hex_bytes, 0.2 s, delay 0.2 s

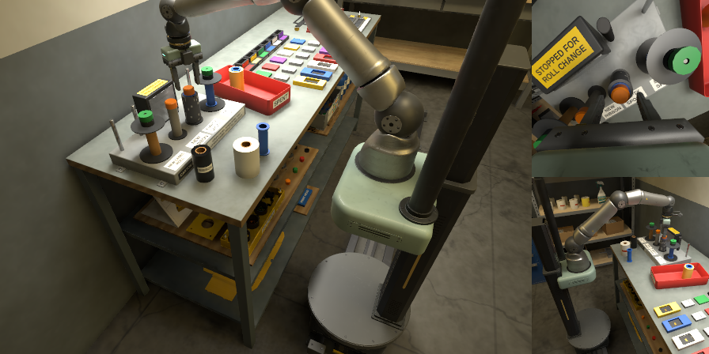R -258 499 1013, 0 100 0, 81 0 58, 58. Base. Camera 1546, -1 67 74, 100 1 0

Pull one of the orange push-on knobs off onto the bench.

80380282D7F97FD7F6793800800800
